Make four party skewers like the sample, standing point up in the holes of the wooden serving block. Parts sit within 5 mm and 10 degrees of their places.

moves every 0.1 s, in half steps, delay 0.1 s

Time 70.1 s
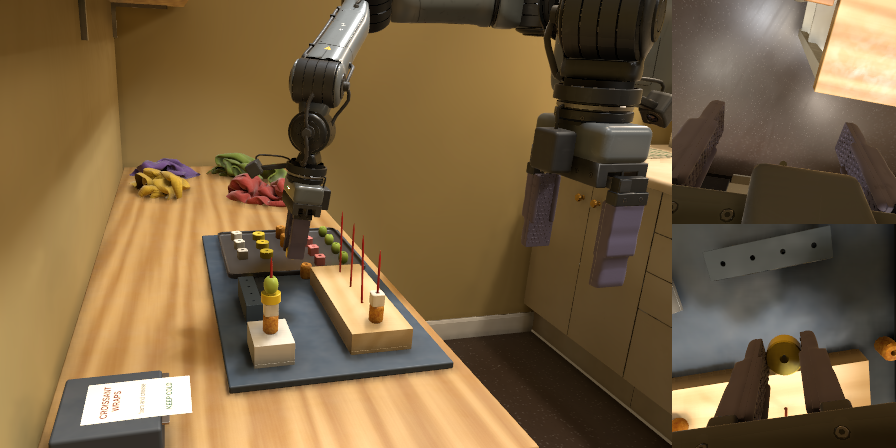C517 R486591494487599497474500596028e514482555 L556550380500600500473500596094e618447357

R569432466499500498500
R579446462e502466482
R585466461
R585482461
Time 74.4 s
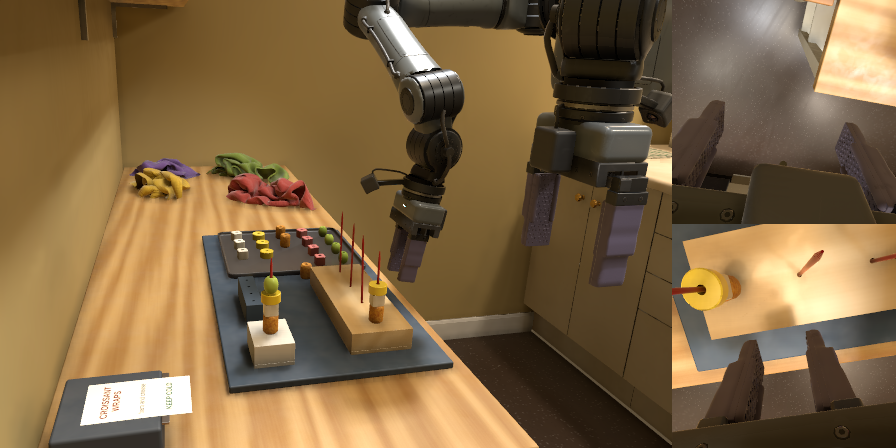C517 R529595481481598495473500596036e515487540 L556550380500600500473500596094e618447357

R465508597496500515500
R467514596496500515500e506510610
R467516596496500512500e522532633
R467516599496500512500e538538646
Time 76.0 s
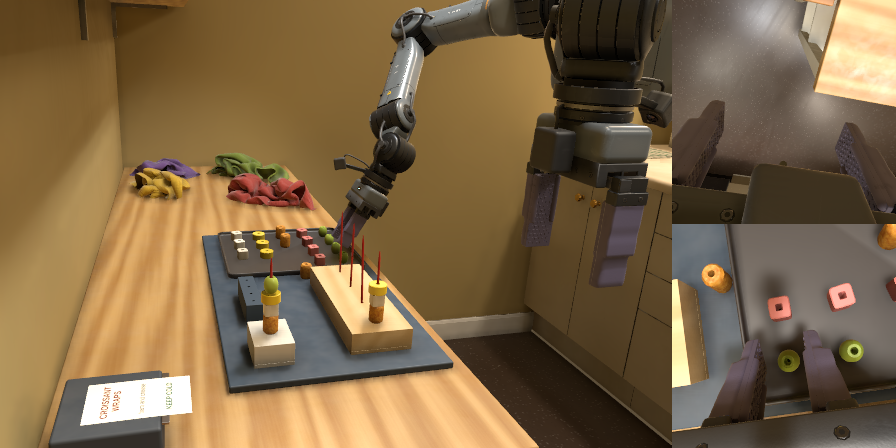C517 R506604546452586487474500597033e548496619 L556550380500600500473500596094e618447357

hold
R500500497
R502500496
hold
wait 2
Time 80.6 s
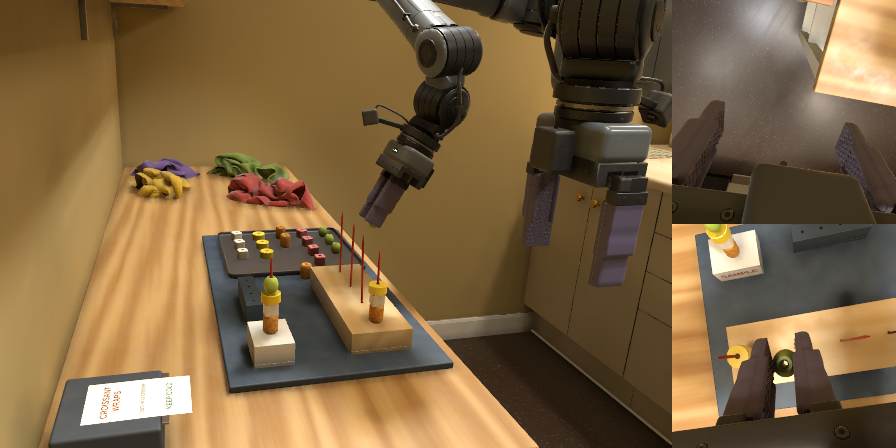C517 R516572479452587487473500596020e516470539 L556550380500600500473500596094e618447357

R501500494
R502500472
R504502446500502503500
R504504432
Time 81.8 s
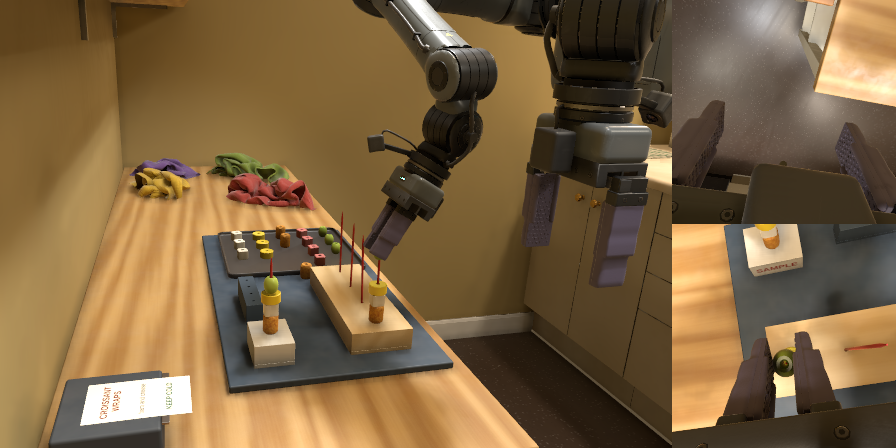C517 R517580462452587487474500597020e519478523 L556550380500600500473500596094e618447357

R501544502e501526492
R501536502e501516492
R500522503e502514499
Re500504500
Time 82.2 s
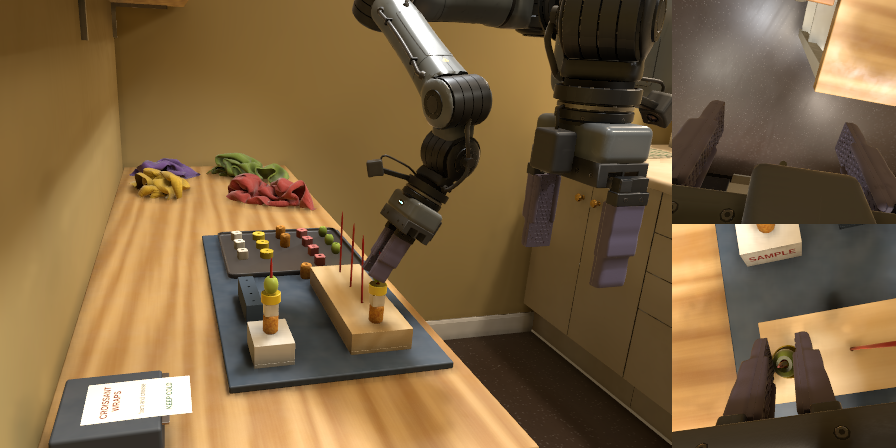C517 R517589462451586487474500597020e520484521 L556550380500600500473500596094e618447357

R501504502500500500513
hold
R500500500
hold
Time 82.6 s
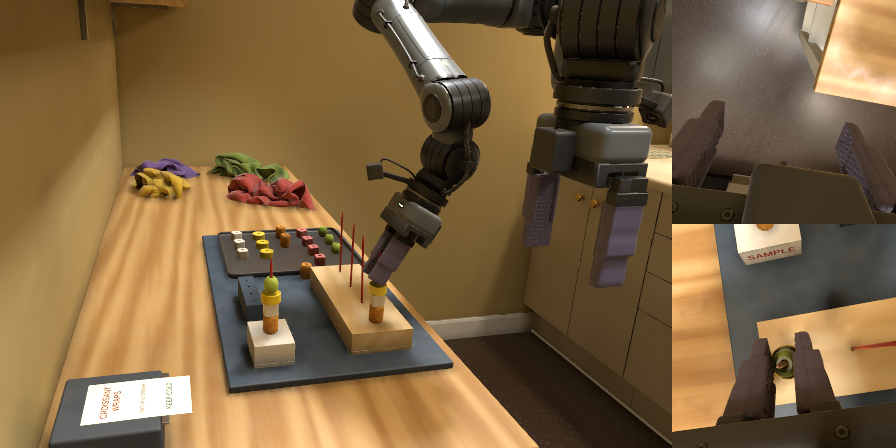C517 R518589462451586487474500597027e520484521 L556550380500600500473500596094e618447357

hold
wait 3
R530492508
R559486518
R563486524500496500500
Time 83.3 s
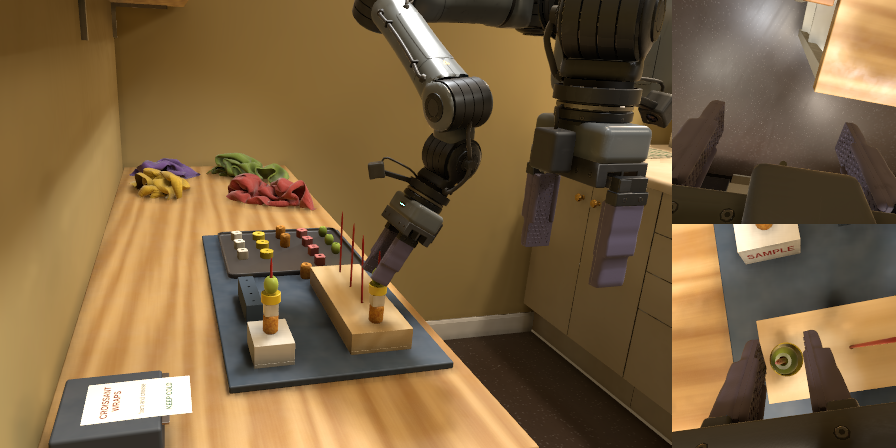C517 R520589463451586487474500597033e520484521 L556550380500600500473500596094e618447357

R550490533500492500500
R524498549500480500500
R501506560500468500500
R486510571500464500500
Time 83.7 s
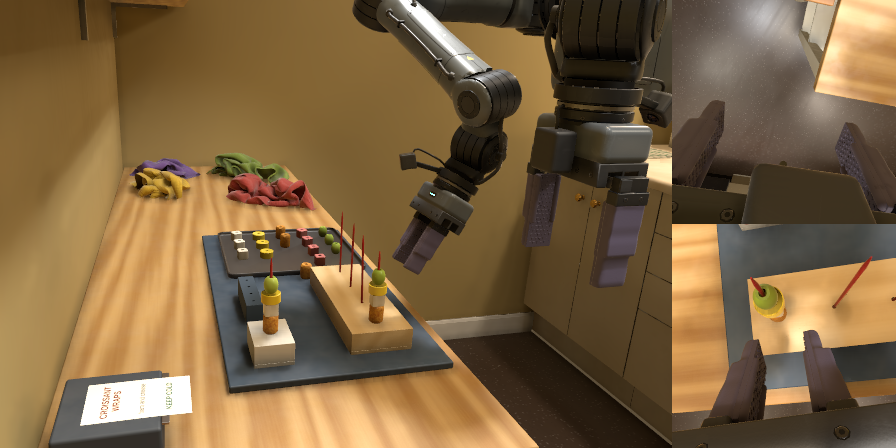C517 R531587471453586482466500594033e519483523 L556550380500600500473500596094e618447357

R484512572502462499500e476488636
R483512573502462499500e488496657
R483512573500462500500e503494661
R483512573499462498500e521498666
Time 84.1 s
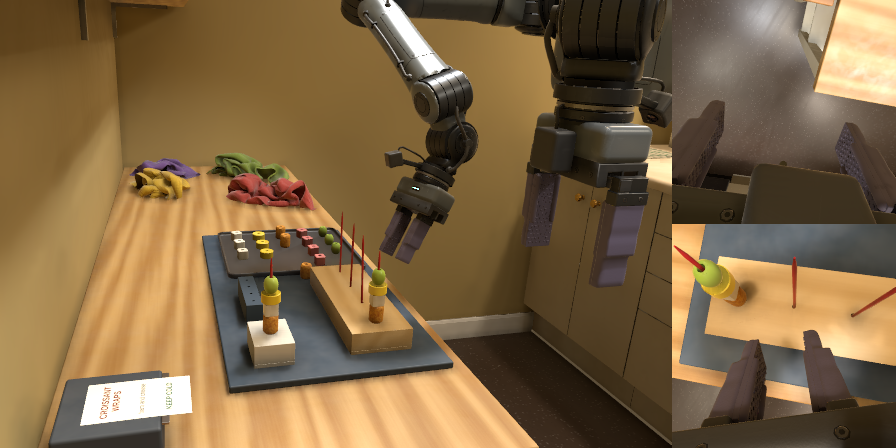C517 R527589486460587471441499581033e514481552 L556550380500600500473500596094e618447357

R481512571499462498500e540514670
R483512570498462501500e555524659
R483512570498462501500e565522642
R483514570500460500500e571520619
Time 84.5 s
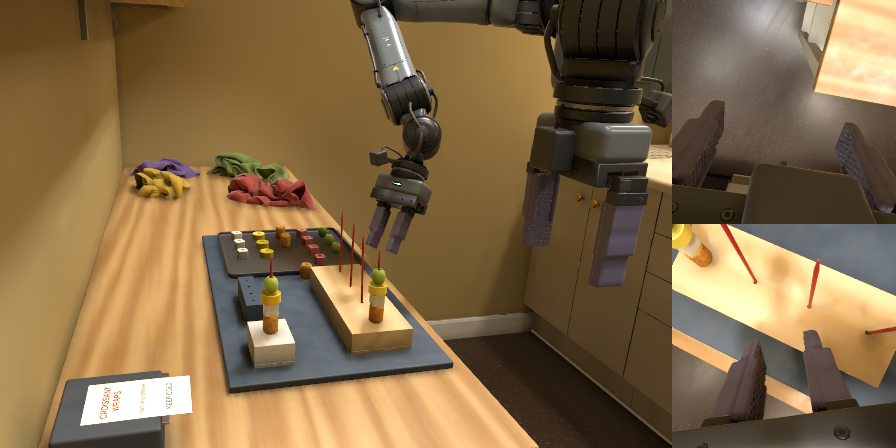C517 R523591502469587461421500561033e521483587 L556550380500600500473500596094e618447357

R478512566500460500500e571520599
R472514558500462500500e557516568
R467518550500462500500e540514543
R459518539500462500500e522516521
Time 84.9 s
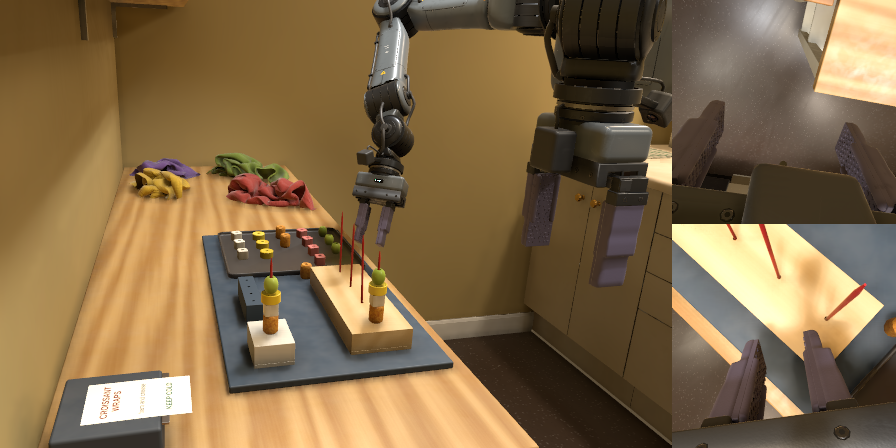C517 R517595518484587453405500532033e538488611 L556550380500600500473500596094e618447357

R453520530500462500500e505516504
R445520519500462500500e486516483
R439522511500462500500
R435524501500462500500
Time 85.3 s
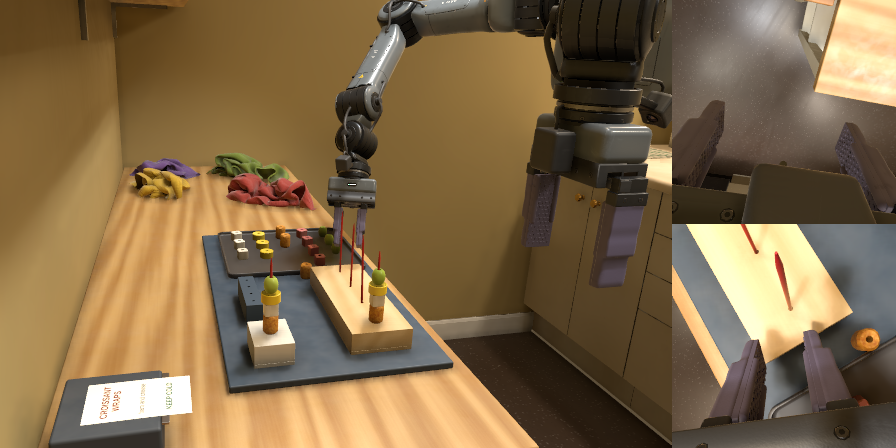C517 R508599524497586450400500507033e537491611 L556550380500600500473500596094e618447357

R432524496500464500500
R439520496500468500500
R454516498501476502500
R476510500501488502500
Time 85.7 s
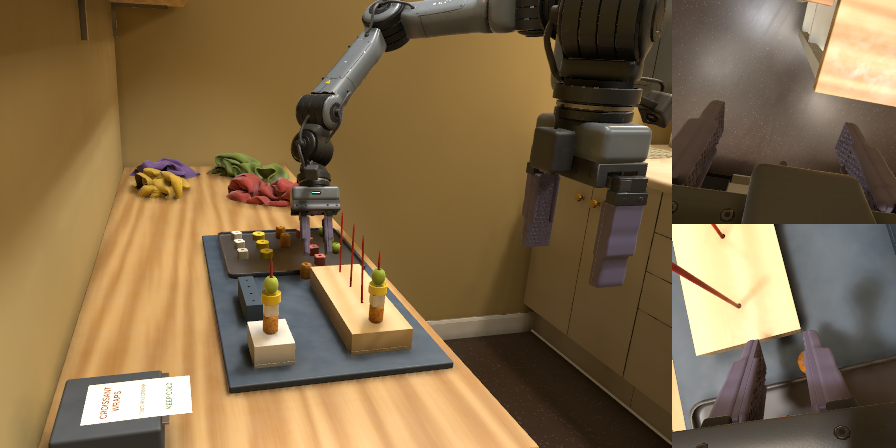C517 R494604524511586450402500479033e528493598 L556550380500600500473500596094e618447357

R492504499500496500500
hold
hold
R501518502
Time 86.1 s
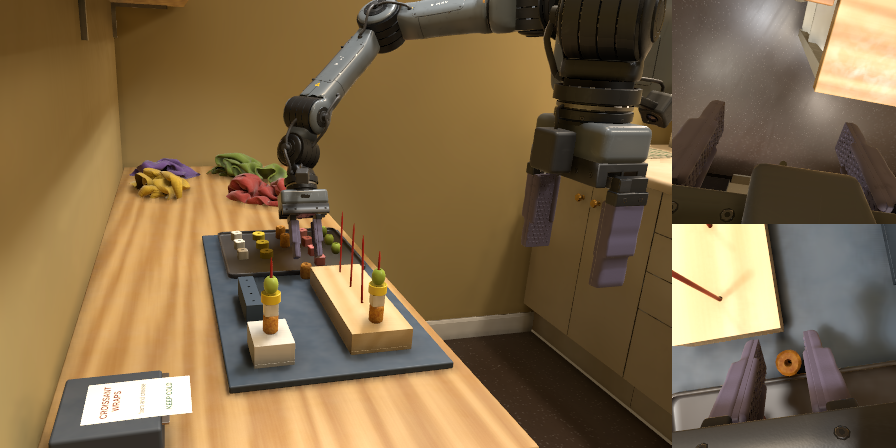C517 R490605524513586451404500473033e525493594 L556550380500600500473500596094e618447357

R500534503503502500497
R501540502
R500534500
R500520500
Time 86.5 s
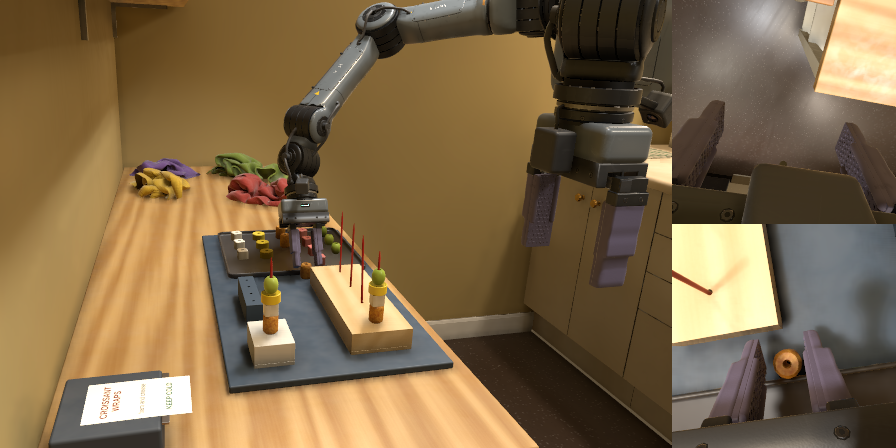C517 R490611524513587452403500474033e525497591 L556550380500600500473500596094e618447357

R500506500
R498500501500500500497
hold
R500500500500500500497
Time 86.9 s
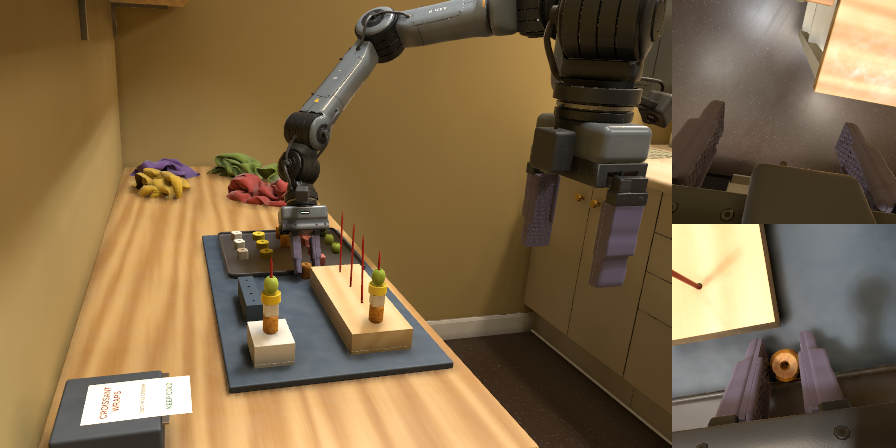C517 R490614524513587452403500474027e524498590 L556550380500600500473500596094e618447357

hold
R502500499500500500497
hold
hold
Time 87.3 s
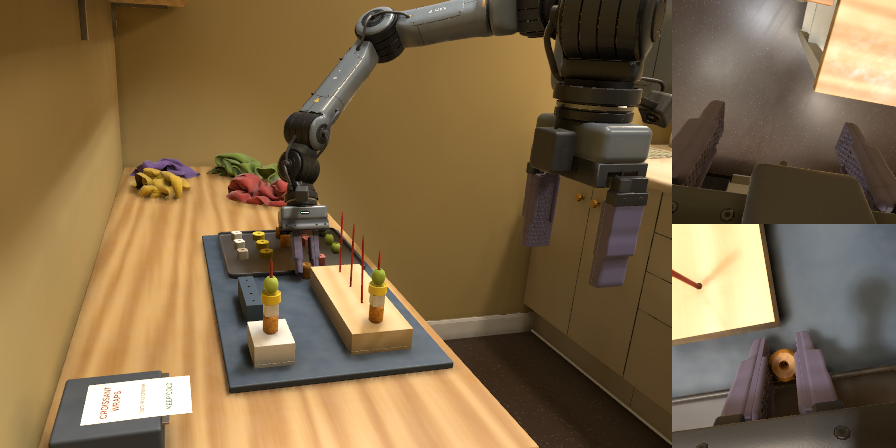C517 R490614524513587452403500474022e524498590 L556550380500600500473500596094e618447357

R500470500
R502440499500502500500
R500432497500512500500
R503440493500522500500
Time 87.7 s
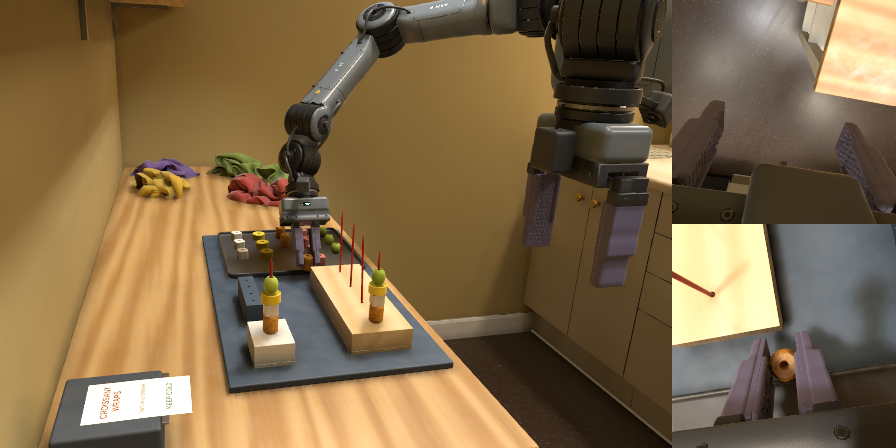C517 R491607524512587452403500475021e525494593 L556550380500600500473500596094e618447357

R503446491500530500500
R504446488500536500500
R504446488499538498500
R504448488499538498500e525480532
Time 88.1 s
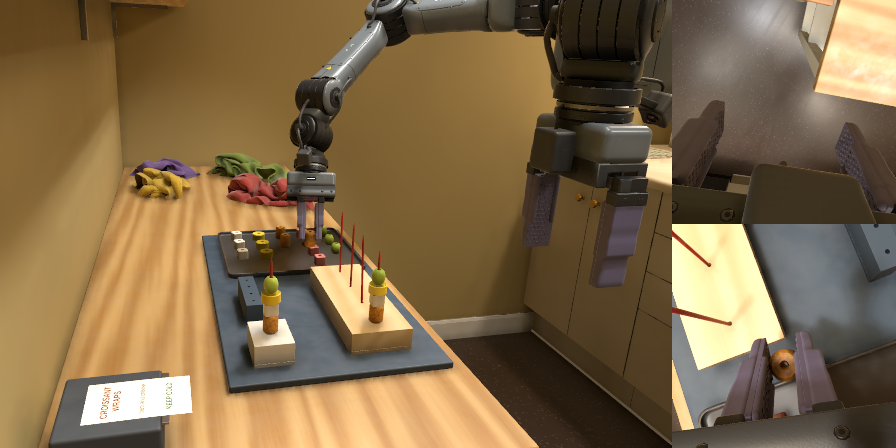C517 R491594522501587451400500497021e530489603 L556550380500600500473500596094e618447357

R506450488500538500500e521482527
R508452487500538500500e519486523
R509456484500538500500e513490515
R509458482500538500500e506488508
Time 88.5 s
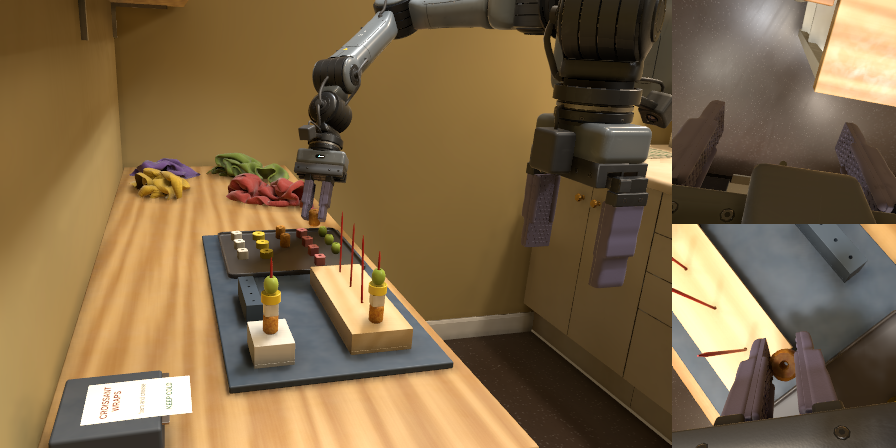C517 R493583519487587452404500526022e535486609 L556550380500600500473500596094e618447357

R512464479500538500500
R517470479500538500500
R517472476500538500500
R521478474500538500500
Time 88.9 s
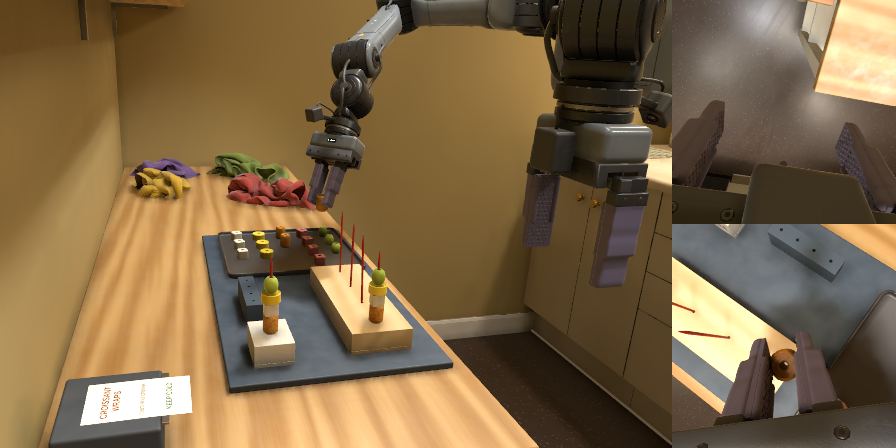C517 R495575515473587458415500553022e535484609 L556550380500600500473500596094e618447357

R523484470500538500500
R524490468500538500500
R528494466500538500500
R531498464500538500500e449490416
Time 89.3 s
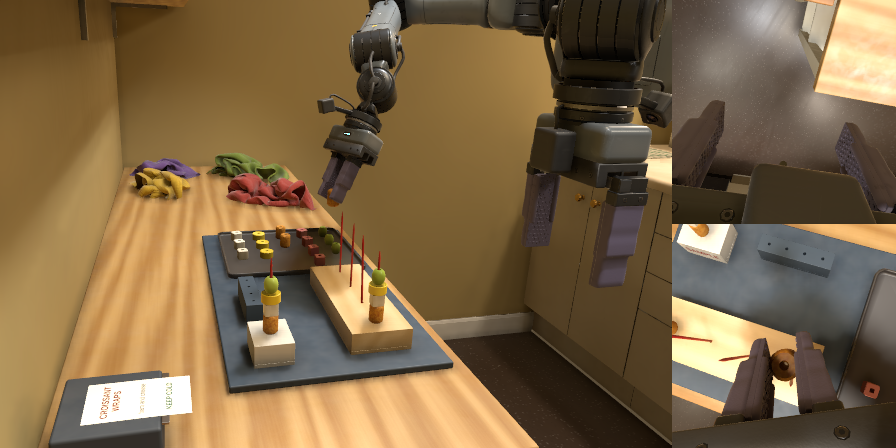C517 R501571507461587469437500578022e527483598 L556550380500600500473500596094e618447357

R531500461500538500500
R531502461500540500500
R531502464500538500500
R527502469500532500500e470488387
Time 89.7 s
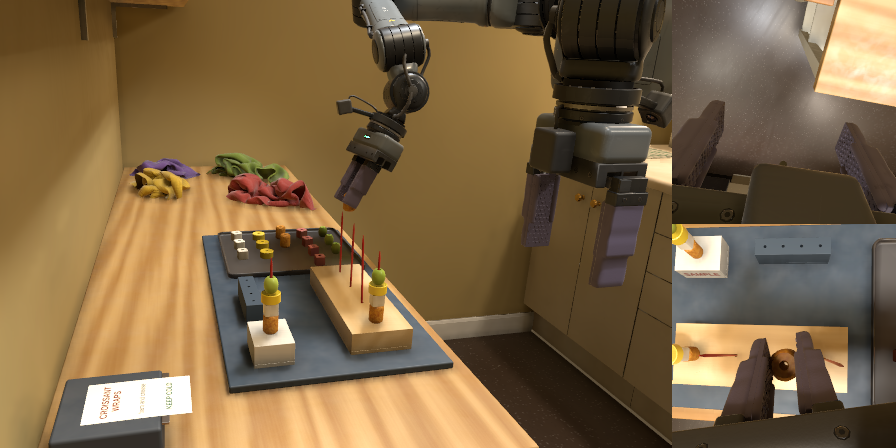C517 R508571499453586481462500593022e516482574 L556550380500600500473500596094e618447357

R515500483500520500500e486482427
R504500495
hold
hold
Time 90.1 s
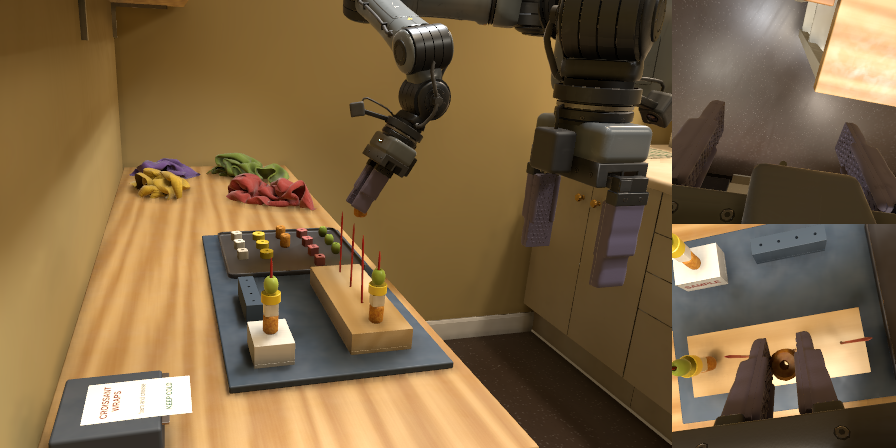C517 R511571496451586487473500596022e515480564 L556550380500600500473500596094e618447357

R502502474e496490466
R503502449500500497500e494488439
R503504434
R502506440
